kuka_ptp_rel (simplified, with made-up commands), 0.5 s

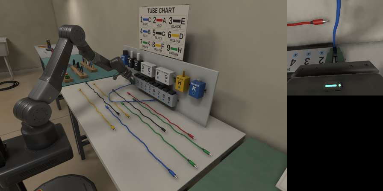R joints -25 49 74 -32 28 50, 744 201 934, 58 0 -81, 0 100 0, 11. Torso joints 428. Base. Camera 106 -821 1422, 53 72 -45, 81 -59 1

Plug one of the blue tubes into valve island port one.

PTP_REL {A1 -0.14, A2 -0.63, A3 1.36, A4 -0.97, A5 -0.56, A6 1.16}
GRIP(0.1)
SET_base({forward 0.0, left 0.0, turn_left -0.02})
